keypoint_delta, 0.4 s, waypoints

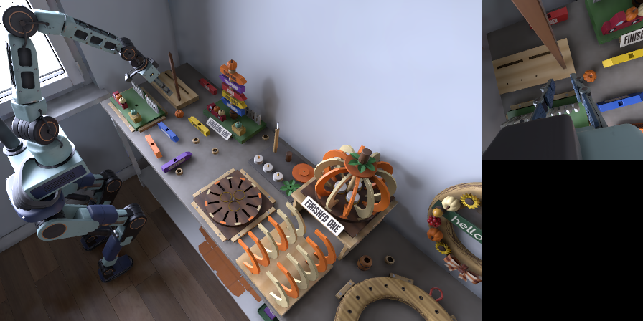R -359 938 1173, 32 91 27, 63 1 -78, 40. Base. Camera 1053, -1 78 62, 100 1 0

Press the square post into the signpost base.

R510510497528485511515485526 B500500500
